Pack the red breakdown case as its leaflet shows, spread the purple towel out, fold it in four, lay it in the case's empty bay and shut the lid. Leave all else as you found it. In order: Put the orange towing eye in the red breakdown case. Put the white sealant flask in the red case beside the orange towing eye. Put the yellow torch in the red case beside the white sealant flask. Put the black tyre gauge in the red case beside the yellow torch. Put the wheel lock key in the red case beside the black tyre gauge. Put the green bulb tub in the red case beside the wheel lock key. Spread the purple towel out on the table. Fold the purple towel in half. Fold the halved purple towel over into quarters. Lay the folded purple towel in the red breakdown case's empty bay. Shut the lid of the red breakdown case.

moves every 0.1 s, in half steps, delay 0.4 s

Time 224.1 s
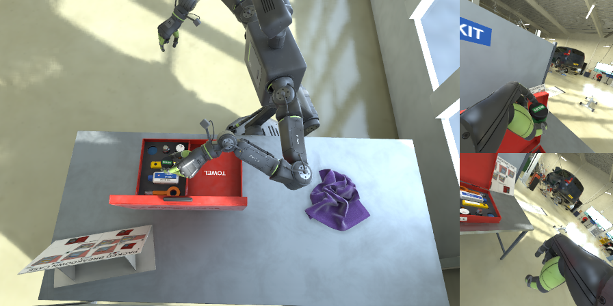C567 R435796512486598489421482441027t515517625i515576625m507543574r490540566l479539559e489778598 L450762353415550515532528590026t516482624i515428625m507455563r490458556l478458551e566775347

L470596563500506506500
L470594563498506507500e460566520
L468594563497506505500
L467592566497506503500
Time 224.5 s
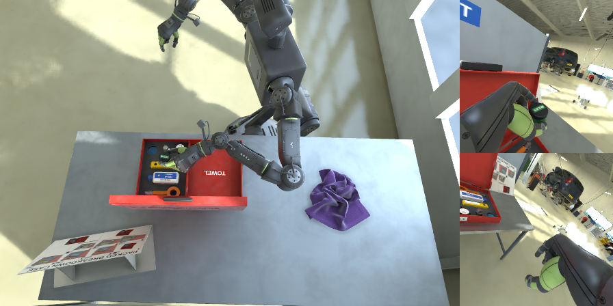C567 R435796512486598489421482441027t515517625i515576625m507543574r490540566l479539559e489778598 L443785367414547519536530588026t516482624i515428625m507455563r490458556l478458551e560784347

L462590569498508501500
L456582571498510499500e448560542
L445566574495514489500e434538540
L436550575493516481500e424520539
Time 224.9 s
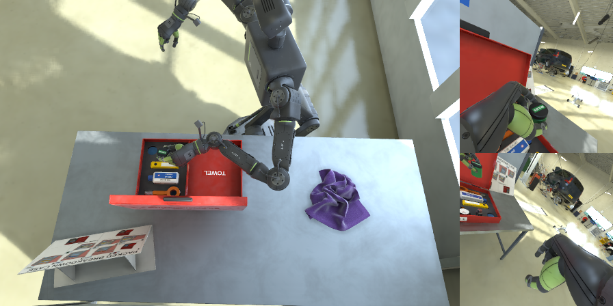C567 R435796512486598489421482441027t515517625i515576625m507543574r490540566l479539559e489778598 L436806382413544523539532586026t516482624i515428625m507455563r490458556l478458551e551799352

L445552562493514481500e433514536
L460560543493510483500
L481556520497506490500
L497544503
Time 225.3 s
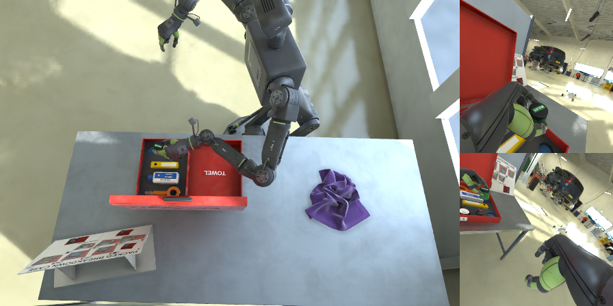C567 R435796512486598489421482441027t515517625i515576625m507543574r490540566l479539559e489778598 L425825398416547528547533582026t516482624i515428625m507455563r490458556l478458551e539813361

L503524497
L504506499500500500500t500485498r500499500
hold
hold
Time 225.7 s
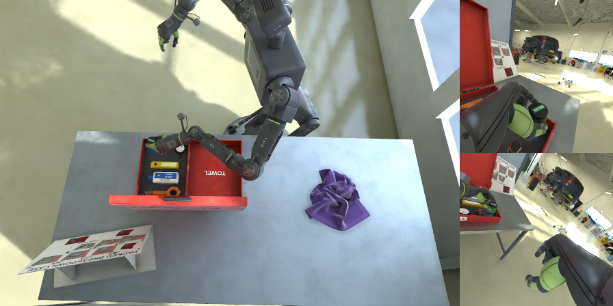C567 R435796513486598489421482441027t515517625i515576625m507543574r490540566l479539559e489778598 L416838408425557533557531576026t516482624i515428625m507455563r490458556l478458551e529816369

hold
hold
L503496497
L503494495
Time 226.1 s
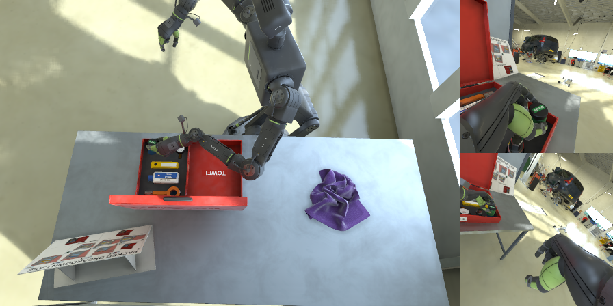C567 R435796512486598489421482441027t515517625i515576625m507543574r490540566l479539559e489778598 L416842408425557533557531576026t515482624i515428625m507455563r490457556l478458551e530818370

L503496497
hold
hold
hold
L494500495502500499500t502485497
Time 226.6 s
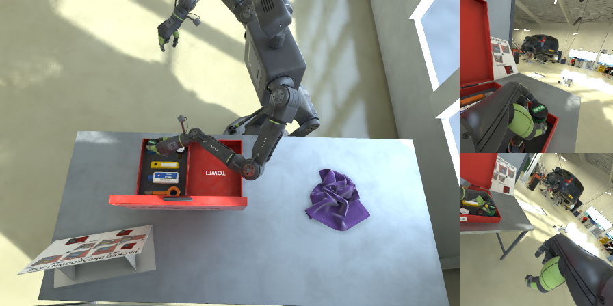C567 R435796512486598489421482441027t515517625i515576625m507543574r490540566l479539559e489778598 L416841408425558533557531576026t514482625i515428625m507455563r490457556l478458551e530818369

L490502493503500497500
L485504492505500496500
L486506494507500496500
L493508496
L499510498e496496501
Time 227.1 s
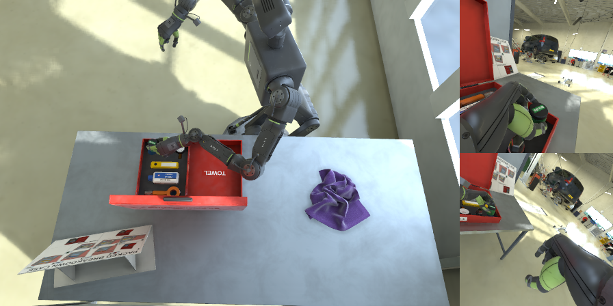C567 R435796512486598489421482441027t515517625i515576625m507543574r490540566l479539559e489778598 L416841408425558533557530576026t514482625i515428625m507455563r490457556l478458551e530818369

L503512497e498498501
L503510497
L502510499
L502510499
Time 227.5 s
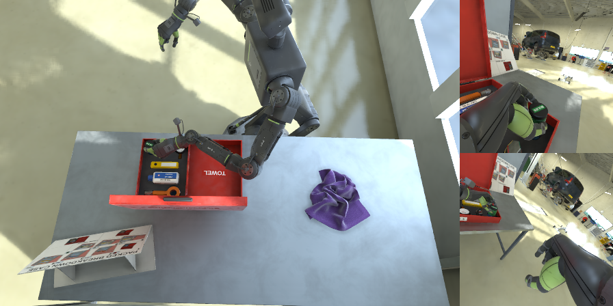C567 R435796512486598489421482441027t515517625i515576625m507543574r490540566l479539559e489778598 L413843407427558535558526577026t515482624i515428625m507455563r490457556l478458551e528818370

L502514499
L502512499
L502506499
hold
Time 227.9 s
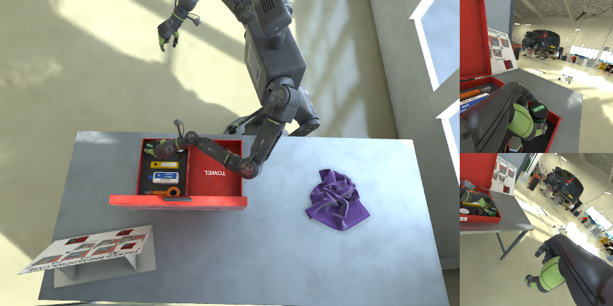C567 R435796512486598489421482441027t515517625i515576625m507543574r490540566l479539559e489778598 L413846406427558535558526577026t515482624i515428625m507455563r490457556l478458551e528818371

hold
hold
Lt501493499i500507499
Lt499500500i500501500
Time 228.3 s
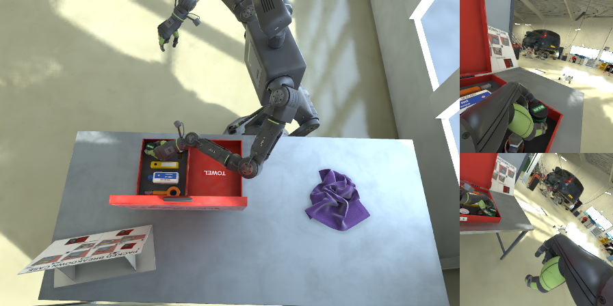C567 R435796512486598489421482441027t515517625i515576625m507543574r490540566l479539559e489778598 L413849406427558535558526577026t515482624i515428625m507455563r490457556l478458551e528819372

Lt500502500i500498500
Lt500504500i500496500
Lt500505500i500493500m500501503r500501502l500501501
Lt500504500i500493500m500500506r500500504l500502504
Lt500501500i500496500m500500506r500502506l500501503
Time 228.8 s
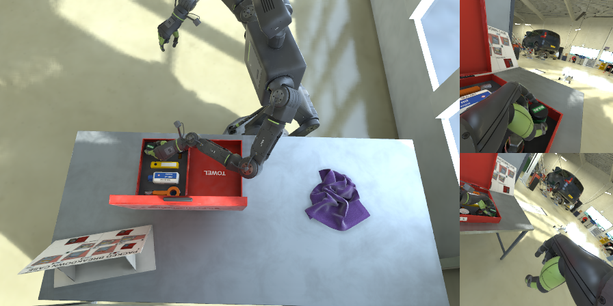C567 R435796512486598489421482441027t515517625i515576625m507543574r490540566l479539559e489778598 L413849406427558535558526578028t514484624i515427625m507455563r490457556l478458551e528819372

Lm500500506r500501503l501501505
L502488499m500501505r500500502
L502472499m500501504r500500502l501501504
L502454499m500500503l500500502
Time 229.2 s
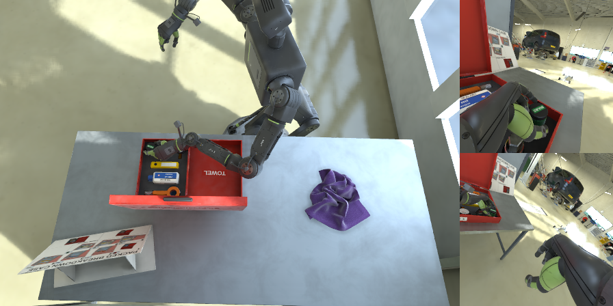C567 R435796512486598489421482441027t515517625i515576625m507543574r490540566l479539559e489778598 L413849406427558535558526578036t514488624i515420625m507456567r490458559l478460554e528819372

L504444499r500500502l500500502
L511444488496504495500t500499500r500501503e500460471
L525450472491510490500e513442452
L545464447485518484500r500501501
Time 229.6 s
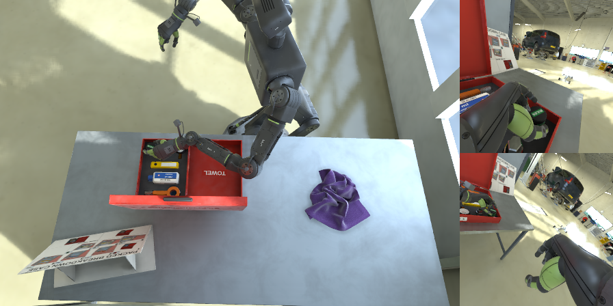C567 R435796512486598489421482441027t515517625i515576625m507543574r490540566l479539559e489778598 L413845406427558535558526578035t514488624i515419625m507457573r490459563l479461558e528818371

L564482427480528475500
L576488416477532469500
L580488416472534467500
L582476432469538465500
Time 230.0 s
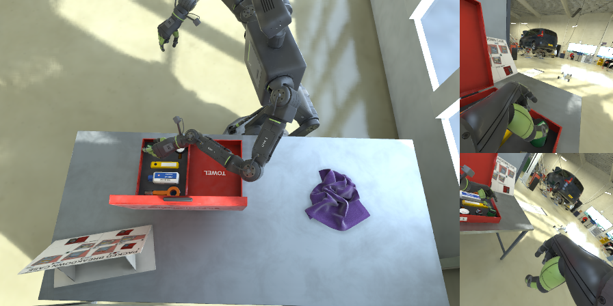C567 R435796513486598489421482441027t515517625i515576625m507543574r490540566l479539559e489778598 L416834402432564536563526573035t515487624i515419625m507456574r490460566l479461560e529810364

L587458454465540464500
R498504501501502498500t500496500i500504500 L588442487461540466500
R493516498505504494500 L581430522462540469500
R484530496507508490500 L572424541465536473500
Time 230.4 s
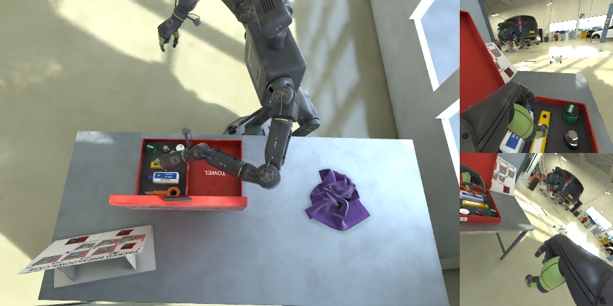C567 R435796512486598489421482441027t515517625i515576625m507543574r490540566l479539559e489778598 L433832384457584534583522551034t515487624i515419625m507456574r490460566l479461560e542790351

R475544493510512485500 L562426549468532476500
R475544493512512484500 L548438544474526481500
R482536495509510487500 L535454534482518487500e484474503
R491520496506506492500 L523472521489510491500
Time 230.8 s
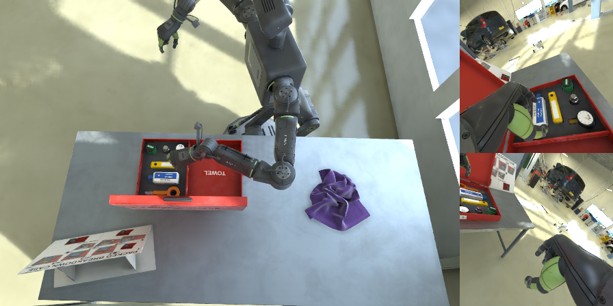C567 R434798512489599492420486442032t515514625i515579625m507543574r490540566l479539559e487779597 L452820383486597517597511520034t514487624i515419625m507456574r490460566l479461560e552776347

R499506498
L505496503
hold
hold
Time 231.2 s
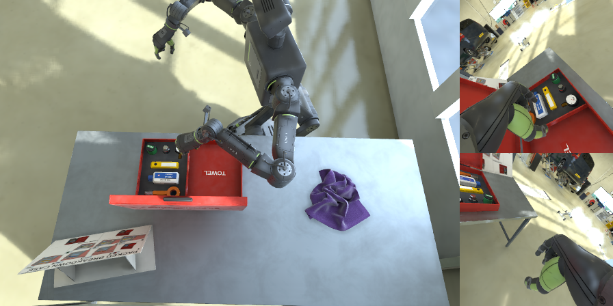C567 R429807511500600499414499449033t515514625i515580625m507543574r490540566l479539559e480783591 L462808390499600501600501502034t514487624i515419625m507456574r490460566l479461560e551770347

hold
L501498502
R505496503 L499500504
hold
hold
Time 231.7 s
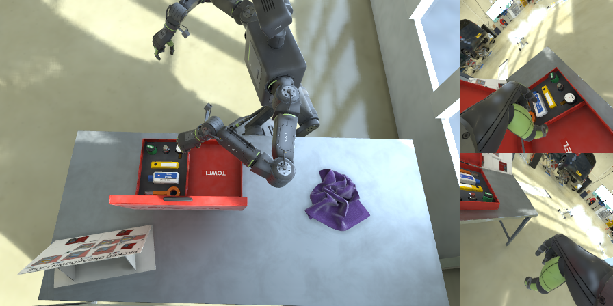C567 R429808511500600500414500449033t515514625i515580625m507543574r490540566l479539559e479783590 L463807390500600500600500501034t514487624i515419625m507456574r490460566l479461560e550769347

hold
B499501502
B498502507
B495504515
B492507524
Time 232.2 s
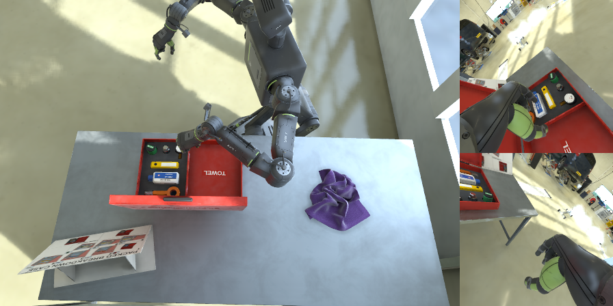C567 R429807511500600500414500449033t515514625i515580625m507543574r490540566l479539559e479783590 L463808391500600500600500502034t514487624i515419625m507456574r490460566l479461560e549769347

B489509532
B487511539
B485513545
B482515552
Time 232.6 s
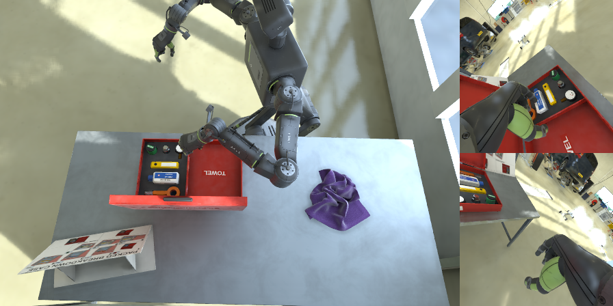C567 R430808506500600500416500446033t515514625i515580625m507543574r490540566l479539559e478783588 L467808387501600500600499505034t514487624i515419625m507456574r490460566l479461560e554769347

B480516558
B478517563
B476519568
B475520572
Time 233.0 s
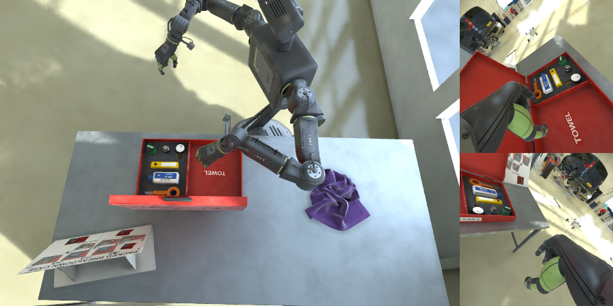C567 R435807487500600500423500436033t515514625i515580625m507543574r490540566l479539559e473783575 L487808374500600500598500517034t514487624i515419625m507456574r490460566l479461560e576769344

B474520576
B473521579
R501498502 B472522581
B471522581
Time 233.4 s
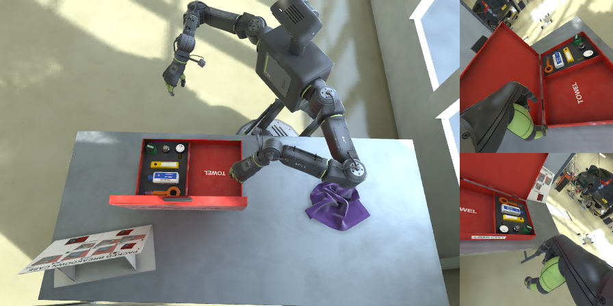C567 R449807458500600500438500422033t515514625i515580625m507543574r490540566l479539559e468783553 L522808358500600500593500537034t514487624i515419625m507456574r490460566l479461560e613769346

B471522582
B472522582
B472521580
B473521578
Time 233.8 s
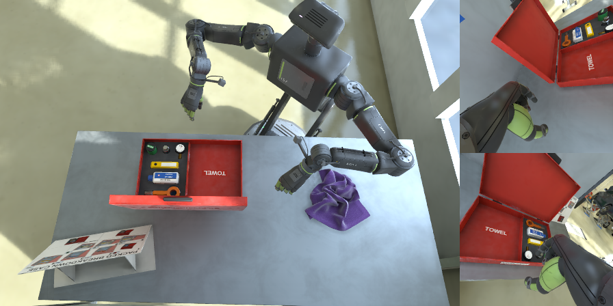C567 R472807428500600500458500409033t515514625i515580625m507543574r490540566l479539559e468783525 L567808348500600500581500558034t514487624i515419625m507456574r490460566l479461560e658769359

B474520575
B475519571
B477518566
B479517562
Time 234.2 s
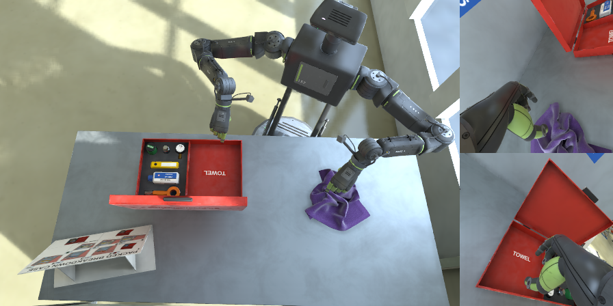C567 R503807403500600500482500402033t515514625i515580625m507543574r490540566l479539559e475783497 L615808350500600500565500576034t514487624i515419625m507456574r490460566l479461560e700769383

B481516556
B483514550
B486512543
B488510536
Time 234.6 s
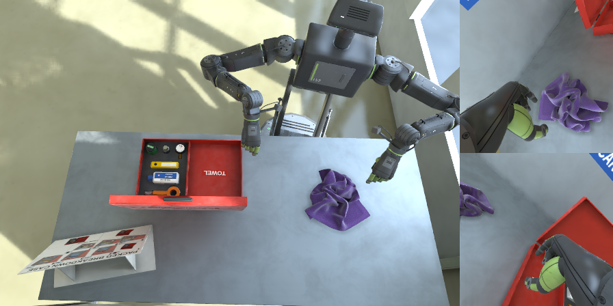C567 R534807390500600500504500400033t515514625i515580625m507543574r490540566l479539559e486783474 L655808361500600500547500588034t514487624i515419625m507456574r490460566l479461560e731769413

B490508529
B493506521
B496504513
hold
